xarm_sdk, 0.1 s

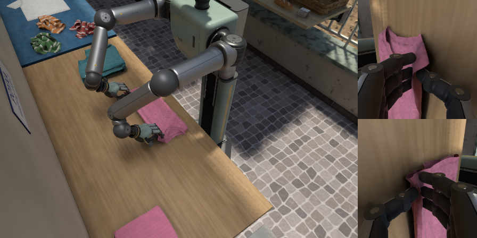R 432 -180 873, -69 1 -72, -72 1 70, 0, tips 0 -7 142, 23 11 146, 0 11 145, -23 11 147. L 435 177 873, -70 1 -72, 72 -1 -70, 0, tips 0 7 142, 23 -11 146, 0 -11 146, -23 -11 147. Base. Camera 754 855 1898, -35 -53 -77, -83 56 -1
right.set_servo_cartesian([432.2, -180.2, 872.7, 136.0, 0.0, -90.7])
right.set_gripper_position(0)
right.move_thumb(0.0, -6.8, 142.2)
right.move_index(23.0, 11.3, 146.3)
right.move_middle(0.0, 10.7, 144.7)
right.move_ring(-23.0, 11.2, 146.8)
left.set_servo_cartesian([435.4, 177.0, 873.4, -135.8, -0.1, 89.3])
left.set_gripper_position(0)
left.move_thumb(0.0, 6.5, 142.3)
left.move_index(23.0, -11.0, 146.3)
left.move_middle(0.0, -11.1, 145.5)
left.move_ring(-23.0, -10.9, 146.7)
base.move(0.0, 0.0, 0.0)

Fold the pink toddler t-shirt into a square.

right.set_servo_cartesian([435.6, -180.6, 870.5, 136.1, -0.1, -90.8])
right.move_thumb(0.0, 3.7, 136.9)
right.move_index(23.0, 11.6, 146.4)
right.move_middle(0.0, -4.9, 137.0)
right.move_ring(-23.0, 11.4, 146.9)
left.set_servo_cartesian([437.9, 177.3, 870.5, -135.9, -0.2, 89.3])
left.move_thumb(0.0, -3.7, 137.0)
left.move_index(23.0, -11.4, 146.5)
left.move_middle(0.0, 4.1, 138.6)
left.move_ring(-23.0, -10.8, 146.5)
base.move(-0.2, 0.0, 0.0)
